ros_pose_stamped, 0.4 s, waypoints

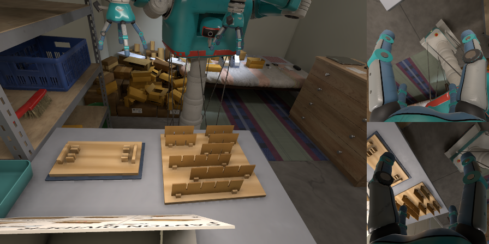R 323 -477 303, 0 0 -100, 2 100 0, 126, tips 0 -73 123, 72 0 123, 0 72 123, -72 0 123. L 346 -69 300, 0 0 -100, 0 -100 0, 126, tips 0 73 123, 73 0 123, 0 -73 123, -73 0 123. Base. Camera 1007 -567 486, -72 37 -58, 39 92 9
right_pose: {position: {x: 0.3231, y: -0.4768, z: 0.3035}, orientation: {x: 0.009, y: 1.000, z: 0.002, w: 0.002}}
right_gripper: {position: 0.1261}
right_thumb: {thumb_x: 0.0000, thumb_y: -0.0726, thumb_z: 0.1232}
right_index: {index_x: 0.0724, index_y: 0.0000, index_z: 0.1233}
right_middle: {middle_x: 0.0000, middle_y: 0.0724, middle_z: 0.1233}
right_ring: {ring_x: -0.0724, ring_y: 0.0000, ring_z: 0.1233}
left_pose: {position: {x: 0.3459, y: -0.0691, z: 0.3000}, orientation: {x: -1.000, y: 0.001, z: -0.001, w: 0.001}}
left_gripper: {position: 0.1261}
left_thumb: {thumb_x: 0.0000, thumb_y: 0.0727, thumb_z: 0.1231}
left_index: {index_x: 0.0728, index_y: 0.0000, index_z: 0.1231}
left_middle: {middle_x: 0.0000, middle_y: -0.0728, middle_z: 0.1231}
left_ring: {ring_x: -0.0728, ring_y: 0.0000, ring_z: 0.1231}
base: {forward: 0.0000, left: 0.0000, turn_left: 0.000}

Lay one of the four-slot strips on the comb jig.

right_pose: {position: {x: 0.3223, y: -0.4748, z: 0.3039}, orientation: {x: 0.005, y: 1.000, z: 0.002, w: 0.003}}
left_pose: {position: {x: 0.3469, y: -0.0652, z: 0.2991}, orientation: {x: -1.000, y: 0.000, z: 0.000, w: 0.000}}
base: {forward: 0.0469, left: 0.0024, turn_left: 0.180}
